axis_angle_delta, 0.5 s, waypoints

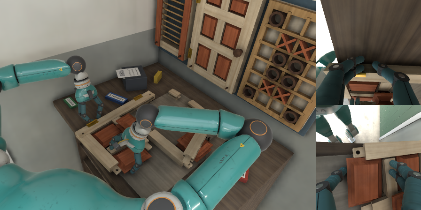R 338 -39 42, -3 35 -94, 54 79 28, 97, tips 0 -58 145, 12 56 147, -12 56 147. L 506 152 32, -17 -29 -94, 86 -51 0, 18, tips 0 18 146, 12 -17 147, -12 -17 146. Base. Camera -155 -243 742, 75 14 -65, 24 -97 6

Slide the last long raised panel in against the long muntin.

right position: 1.5 2.8 0.0; rotation: 0.61 0.78 0.13 1.1; gripper: 9.6; thumb: 0.0 0.2 0.1; index: 0.0 0.0 0.0; middle: 0.0 0.0 0.0
left position: 0.0 0.0 0.0; gripper: 1.8; thumb: 0.0 0.0 0.0; index: 0.0 0.0 0.0; middle: 0.0 0.0 0.1
base: 0.0 0.0 0.0
